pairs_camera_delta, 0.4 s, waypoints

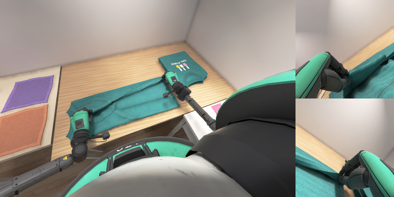R 117 -147 721, -26 -14 96, -25 -95 -21, 0, tips 15 38 125, 20 54 126, 4 52 127, -13 47 122, -28 49 110. L -320 76 546, -25 -16 96, 25 94 22, 0, tips 14 -37 125, 21 -50 126, 4 -49 126, -12 -48 121, -27 -49 109. Base. Head -20 56. Camera 572, 2 -52 -85

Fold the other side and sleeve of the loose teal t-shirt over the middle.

R: position x=+0 y=+3 z=+1 rotation rx=-2.3 ry=+0.7 rz=-0.5 thumb thumb_x=+2 thumb_y=+21 thumb_z=-8 index index_x=-1 index_y=-13 index_z=-5 middle middle_x=+1 middle_y=-9 middle_z=-5 ring ring_x=+0 ring_y=+2 ring_z=+0 little little_x=+0 little_y=+0 little_z=+0 | L: position x=+2 y=+8 z=+5 rotation rx=-2.2 ry=+0.7 rz=-0.5 thumb thumb_x=+3 thumb_y=-20 thumb_z=-7 index index_x=-1 index_y=+11 index_z=-4 middle middle_x=+0 middle_y=+6 middle_z=-3 ring ring_x=+0 ring_y=+0 ring_z=+0 little little_x=-1 little_y=-1 little_z=+0 | base forward=+0 left=+0 turn_left=+0.0
